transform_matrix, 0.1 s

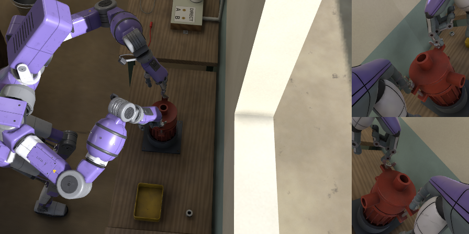R 556 -85 974, 0 0 -100, 86 50 0, 28, tips 15 19 125, 15 81 126, 6 43 74, -10 40 66. L 562 87 974, 0 0 -100, -87 50 0, 27, tips 15 -19 124, 14 -79 126, 6 -44 74, -10 -40 66. Base. Camera 659 -950 2404, 0 54 -84, 100 7 4
right matrix: -0.503 0.864 0.003 0.556 0.864 0.503 0.002 -0.085 0.000 0.004 -1.000 0.974; gripper: 0.028; thumb: 0.015 0.019 0.125; index: 0.015 0.081 0.126; middle: 0.006 0.043 0.074; ring: -0.010 0.040 0.066
left matrix: -0.497 -0.868 0.004 0.562 -0.868 0.497 -0.001 0.087 -0.001 -0.004 -1.000 0.974; gripper: 0.027; thumb: 0.015 -0.019 0.124; index: 0.014 -0.079 0.126; middle: 0.006 -0.044 0.074; ring: -0.010 -0.040 0.066
base: 0.000 0.000 0.000

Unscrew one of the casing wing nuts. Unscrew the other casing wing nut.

right matrix: -0.499 0.866 0.000 0.578 0.866 0.499 -0.001 -0.103 0.000 0.000 -1.000 0.974; gripper: 0.025; index: 0.015 0.073 0.125; middle: 0.006 0.043 0.075
left matrix: -0.500 -0.866 0.001 0.562 -0.866 0.500 0.000 0.061 0.000 -0.001 -1.000 0.974; gripper: 0.024; thumb: 0.015 -0.020 0.125; index: 0.015 -0.072 0.125; middle: 0.006 -0.044 0.075
